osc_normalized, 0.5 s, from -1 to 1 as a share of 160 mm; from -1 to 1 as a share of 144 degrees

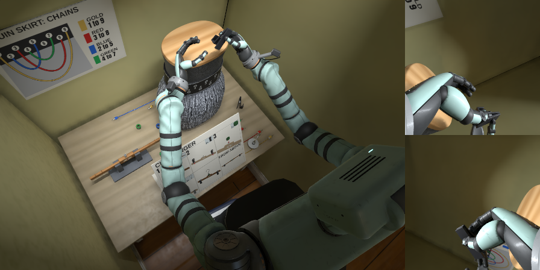R 591 -49 1305, 2 79 62, 100 -2 -1, 6, tips 12 30 105, 16 48 105, 4 49 106. L 595 37 1289, 2 -88 47, -100 0 4, 45, tips 13 -12 105, 17 -71 106, 3 -69 105. Base. Camera 112 330 1890, 33 -26 -91, -45 -89 9

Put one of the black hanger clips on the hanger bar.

[0.001, 0.059, 0.143, 0.033, 0.003, -0.003, 1.00, 0.000, 0.000, 0.000, 0.000, 0.000, 0.000, 0.000, 0.000, 0.000, -0.014, -0.037, 0.028, -0.007, -0.001, -0.002, -0.16, 0.000, 0.076, 0.007, 0.000, 0.020, -0.007, 0.000, -0.027, 0.005, 0.000, 0.000, 0.000]
